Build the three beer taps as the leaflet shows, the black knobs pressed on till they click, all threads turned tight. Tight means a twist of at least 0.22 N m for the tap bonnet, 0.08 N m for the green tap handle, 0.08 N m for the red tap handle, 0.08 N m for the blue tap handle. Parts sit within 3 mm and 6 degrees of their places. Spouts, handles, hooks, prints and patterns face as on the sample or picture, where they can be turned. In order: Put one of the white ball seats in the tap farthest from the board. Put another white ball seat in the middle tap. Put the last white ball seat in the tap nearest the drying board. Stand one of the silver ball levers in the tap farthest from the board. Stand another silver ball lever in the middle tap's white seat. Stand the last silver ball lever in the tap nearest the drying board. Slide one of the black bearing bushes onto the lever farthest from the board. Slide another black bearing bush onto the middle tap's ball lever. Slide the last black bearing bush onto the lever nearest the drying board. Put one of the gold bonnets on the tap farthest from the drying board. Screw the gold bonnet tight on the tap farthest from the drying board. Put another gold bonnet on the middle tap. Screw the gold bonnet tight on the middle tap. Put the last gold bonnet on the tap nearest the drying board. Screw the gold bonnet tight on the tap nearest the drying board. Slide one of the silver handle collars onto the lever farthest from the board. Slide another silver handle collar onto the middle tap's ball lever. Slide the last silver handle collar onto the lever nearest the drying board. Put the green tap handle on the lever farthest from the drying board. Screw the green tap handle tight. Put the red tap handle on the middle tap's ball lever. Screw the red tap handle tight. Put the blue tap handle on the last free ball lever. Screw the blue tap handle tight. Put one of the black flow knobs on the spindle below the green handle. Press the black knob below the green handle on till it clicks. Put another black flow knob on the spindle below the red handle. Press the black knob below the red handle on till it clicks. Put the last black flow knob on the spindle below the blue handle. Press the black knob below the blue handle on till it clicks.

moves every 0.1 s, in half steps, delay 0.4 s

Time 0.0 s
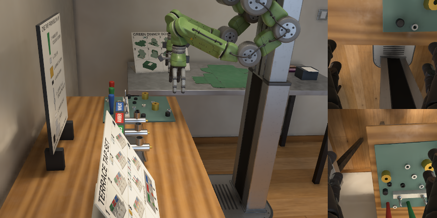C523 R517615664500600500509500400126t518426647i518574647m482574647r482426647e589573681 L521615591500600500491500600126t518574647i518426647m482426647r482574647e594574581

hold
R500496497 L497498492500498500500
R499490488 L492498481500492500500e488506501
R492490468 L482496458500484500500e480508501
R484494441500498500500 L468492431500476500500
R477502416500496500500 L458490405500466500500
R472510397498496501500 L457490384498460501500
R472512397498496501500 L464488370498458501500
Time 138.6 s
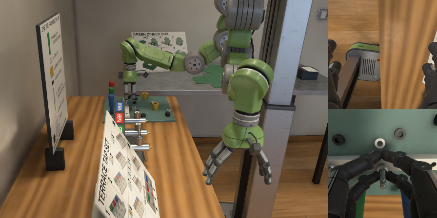C523 R466641618499600500514500401000t518493646i518506646m482511646r482489646e542594615 L552615416500600500400500493126t518574647i518426647m482426647r482574647e563575489

hold
R503488498
R504474489
R510464464
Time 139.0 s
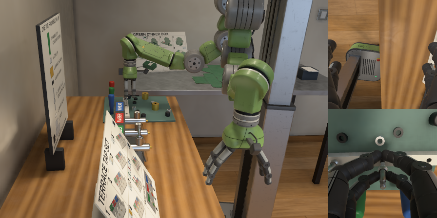C523 R466639618500600500514500401000t518493646i518506646m482511646r482489646e541593615 L552615416500600500400500493126t518574647i518426647m482426647r482574647e563575489

R518460435t500502499
R523458410i500497498
R527458395
R526460388t500502499
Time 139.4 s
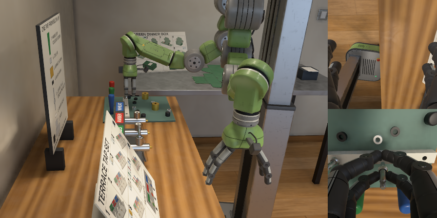C523 R467634612499600500514500401000t518493646i518506646m482511646r482489646e542591614 L552615417500600500400500493126t518574647i518426647m482426647r482574647e563575489

R528464386499498498500
R528468386
R528470386
R528470386
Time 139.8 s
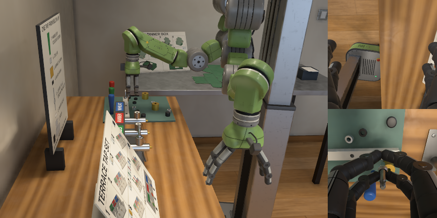C523 R472625588499600500514500401000t518493646i518506646m482511646r482489646e543588607 L552615416500600500400500493126t518574647i518426647m482426647r482574647e563575489

R530470387
R529472385t500502499i500496498
R528474386
R528476386497498500500
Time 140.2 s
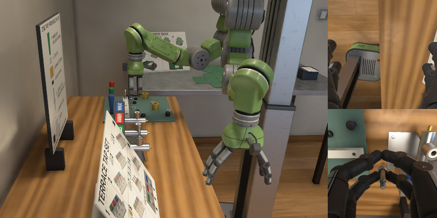C523 R478618563500600500515500401000t518493646i518506646m482511646r482489646e542584598 L552615416500600500400500493126t518574647i518426647m482426647r482574647e563575489

R529482388
R526492403
R520500423
R512510454498500501500
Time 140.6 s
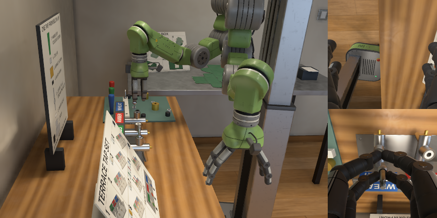C523 R484613537500600500516500401000t518493646i518506646m482511646r482489646e539579586 L552615416500600500400500493126t518574647i518426647m482426647r482574647e563575489

R506516482
R503510498
Re506462508
hold
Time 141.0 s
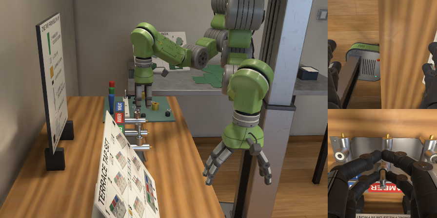C523 R487614523500600500516500401000t518493646i518506646m482511646r482489646e537579575 L552615416500600500400500493126t518574647i518426647m482426647r482574647e563575490

hold
R501510502500498500500
R501518502
R501520504500498500500
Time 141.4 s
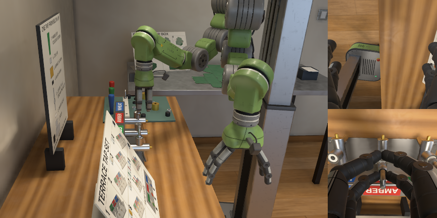C523 R487615522500600500516500401000t518493646i518506646m482511646r482489646e537580575 L552615416500600500400500493126t518574647i518426647m482426647r482574647e563575490

R501516504e501506502
R502516503e501504502
R501514502e503504500
R503514500
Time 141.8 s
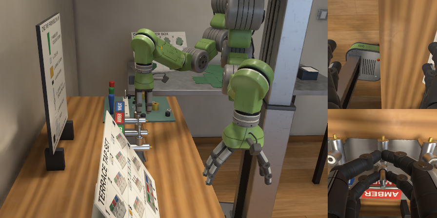C523 R487619522500600500517500402000t518493646i518506646m482511646r482489646e537582575 L552615416500600500400500493126t518574647i518426647m482426647r482574647e563575489

R503512500
R502514503
R502512503
R502508503
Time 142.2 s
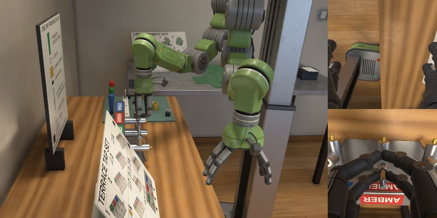C523 R487623522500600500517500402000t518493646i518506646m482511646r482489646e537583576 L552615416500600500400500493126t518574647i518426647m482426647r482574647e563575489

hold
Ri500497499
hold
hold
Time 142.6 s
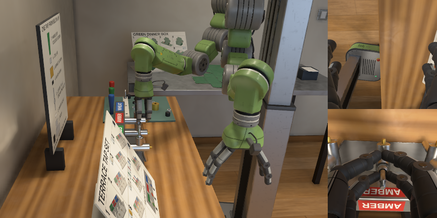C523 R487625522500600500517500402000t518493646i518506646m482511646r482489646e538585576 L552615416500600500400500493126t518574647i518426647m482426647r482574647e563575489

Rt500498499i500501499m500499499r500501499
Rt500491500i500509500m500504500r500495500
Rt500488501i500513501m500508501r500491501
Ri500513501m500508501r500491501
Ri500508501
Rt500498500r500497500
hold
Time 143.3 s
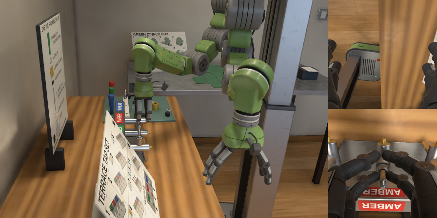C523 R487625522500600500517500402010t518485646i518512646m482514646r482486646e538585576 L552615416500600500400500493126t518574647i518426647m482426647r482574647e563575489

R501496502
R501486502
R501468502
R503442500
R502420503
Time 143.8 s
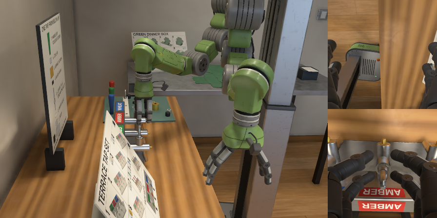C523 R487625522500600500517500402023t518480646i518520647m482520647r482480647e538585576 L552615416500600500400500493126t518574647i518426647m482426647r482574647e563575489

R502410509
R499414518
R495442539
R488474563
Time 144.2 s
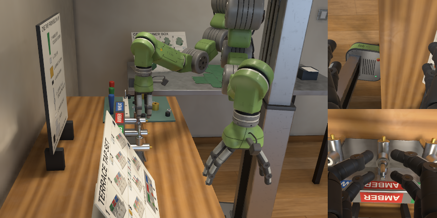C523 R487614522500600500517500402023t518480646i518520647m482520647r482480647e537578575 L552615416500600500400500493126t518574647i518426647m482426647r482574647e563575489

R483504588
R480522607
R478532617500502500500
R476534618
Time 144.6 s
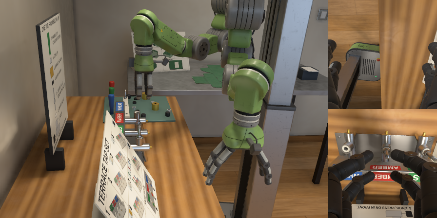C523 R485601530500600500517500402023t518480646i518520647m482520647r482480647e538567580 L552615416500600500400500493126t518574647i518426647m482426647r482574647e563575489

R478534617
R478534617
R478534617503502500500
R476534618
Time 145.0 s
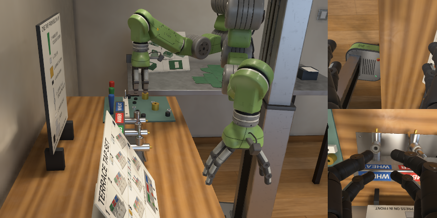C523 R480607554500600499517499401023t518480646i518520647m482520647r482480647e541573594 L552615417500600500400500493126t518574647i518426647m482426647r482574647e563575489

R477534620
R479534619
R478534617
R478534617501502502500
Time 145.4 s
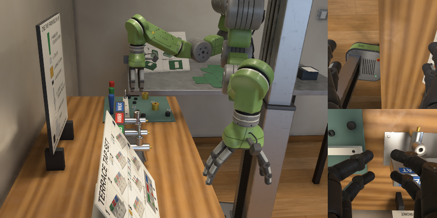C523 R475615580500600499516499401023t518480646i518520647m482520647r482480647e544578604 L552615416500600500400500493126t518574647i518426647m482426647r482574647e563575489

R476532618
R476532618
R478534617
R478532614
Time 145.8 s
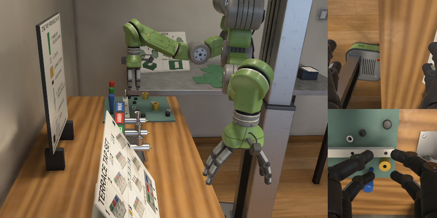C523 R470622603500600499516499401023t518480646i518520647m482520647r482480647e543582612 L552615416500600500400500493126t518574647i518426647m482426647r482574647e563575489

R481530599501502502500
R485528578
R493528546
R498524520
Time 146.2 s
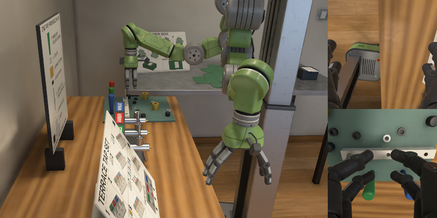C523 R465629629500600499515499401023t518480646i518520647m482520647r482480647e539584620 L552615416500600500400500493126t518574647i518426647m482426647r482574647e563575489

R500514503
hold
hold
Re502454499
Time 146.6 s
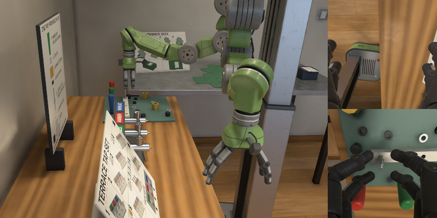C523 R462637643500600499514499401023t518480646i518520647m482520647r482480647e536586624 L552615417500600500400500493126t518574647i518426647m482426647r482574647e563575489

hold
hold
R501510502
R501522502
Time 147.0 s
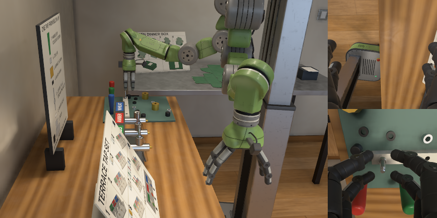C523 R462637643499600500514500401023t518480646i518520647m482520647r482480647e536586624 L552615416500600500400500493126t518574647i518426647m482426647r482574647e563575489

R501530502
R501532502
R501530502500500500500
R501524502
R503514500
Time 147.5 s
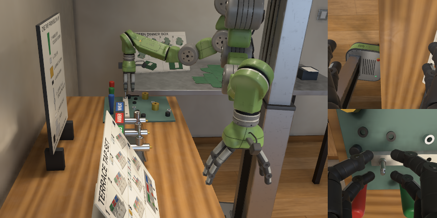C523 R462641643500600500514500401023t518480646i518520647m482520647r482480647e536588624 L552615416500600500400500493126t518574647i518426647m482426647r482574647e563575489

hold
hold
hold
Rt500505500i500495500m500494500r500505500
